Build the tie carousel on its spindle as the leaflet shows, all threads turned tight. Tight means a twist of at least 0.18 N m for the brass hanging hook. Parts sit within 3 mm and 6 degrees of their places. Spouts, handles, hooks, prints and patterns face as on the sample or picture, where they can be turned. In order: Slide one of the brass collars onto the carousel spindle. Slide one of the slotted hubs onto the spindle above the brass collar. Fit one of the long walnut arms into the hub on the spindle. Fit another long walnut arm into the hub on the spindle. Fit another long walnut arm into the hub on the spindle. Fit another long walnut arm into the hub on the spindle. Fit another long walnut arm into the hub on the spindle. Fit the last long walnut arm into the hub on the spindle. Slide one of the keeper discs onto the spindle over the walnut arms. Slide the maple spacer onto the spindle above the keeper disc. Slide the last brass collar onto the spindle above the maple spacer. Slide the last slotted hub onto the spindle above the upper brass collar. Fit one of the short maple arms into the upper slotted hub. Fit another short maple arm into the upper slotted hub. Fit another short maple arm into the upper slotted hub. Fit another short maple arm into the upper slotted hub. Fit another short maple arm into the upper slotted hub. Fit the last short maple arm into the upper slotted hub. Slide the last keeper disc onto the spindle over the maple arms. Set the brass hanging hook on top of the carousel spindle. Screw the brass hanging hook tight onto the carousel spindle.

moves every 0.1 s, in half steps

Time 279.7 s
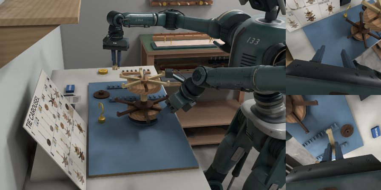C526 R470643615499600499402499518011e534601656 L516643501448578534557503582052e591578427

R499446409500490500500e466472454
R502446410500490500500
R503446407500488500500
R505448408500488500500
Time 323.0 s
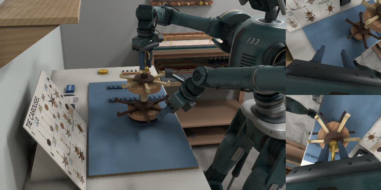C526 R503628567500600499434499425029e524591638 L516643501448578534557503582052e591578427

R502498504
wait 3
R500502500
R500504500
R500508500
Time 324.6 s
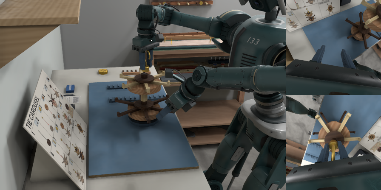C526 R503627568500600499434499425029e524591638 L516643501448578534557503582052e591578427

R499498503
R499498503
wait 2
R500500500
R500504500
R500508500
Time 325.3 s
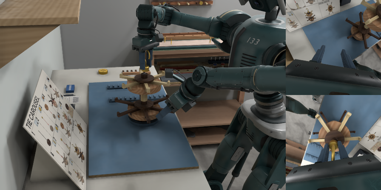C526 R503627568500600499434499425029e524592638 L516643501448578534557503582052e591578427

R500510500
R500514500
R500518500
R500500500
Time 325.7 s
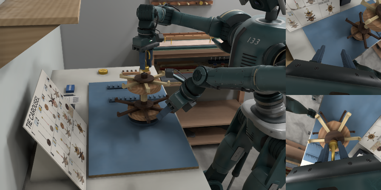C526 R503627568499600498434498425029e524592639 L517643501448578534557503582052e591578427

hold
hold
hold
hold
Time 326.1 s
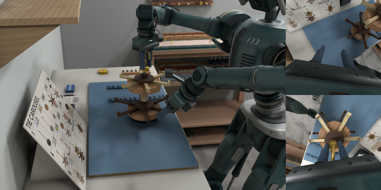C526 R503627568500600499434499425029e524592638 L516643501448578534557503582052e591578427

hold
R499500503
R497498503
hold
hold
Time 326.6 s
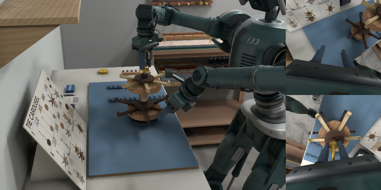C526 R502627568500600499434499425029e524592639 L516643501448578534557503582052e591578427

hold
R500502500
R500506500
R500508500
R500512500
R500516500
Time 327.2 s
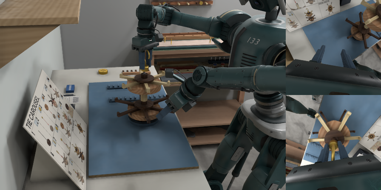C526 R502627568500600498434498425029e524592639 L516643501448578534557503582052e591578427

R500500500
hold
hold
hold
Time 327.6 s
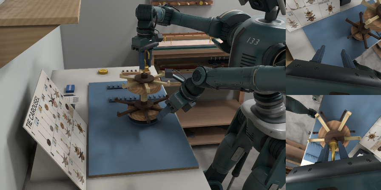C526 R502627568500600499434499425029e524592639 L516643501448578534557503582052e591578427

R500500500
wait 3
R497498499
R496498500
hold
hold
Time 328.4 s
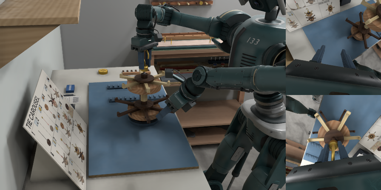C526 R502627568500600499434499425029e524592638 L516643501448578534557503582052e591578427

hold
R500502500
R500506500
R500508500
R500512500
R500516500
R500500500
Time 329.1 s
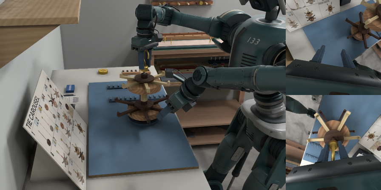C526 R502627568500600498434498425029e524592639 L517643501448578534557503582052e591578427

hold
hold
hold
hold
hold
